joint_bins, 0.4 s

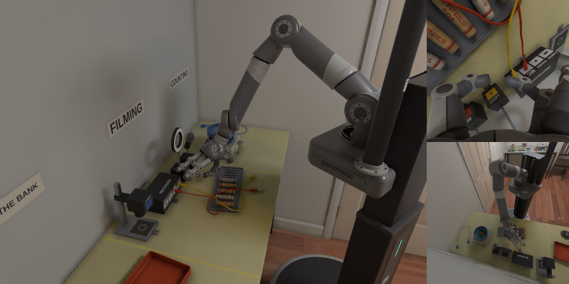R joints -7 53 25 112 76 7 -154, 518 367 65, 11 50 -86, -10 87 49, 28, tips 0 -27 158, 30 125 157, 0 24 160, -30 118 163. Torso joints 854. Base. Camera -379 960 834, 70 -52 -49, -60 -80 -1

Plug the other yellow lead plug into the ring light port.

182 153 196 144 120 42 177 46 128 128 128 128 128 128 128 128 128 128 130 126 129 128 128 128
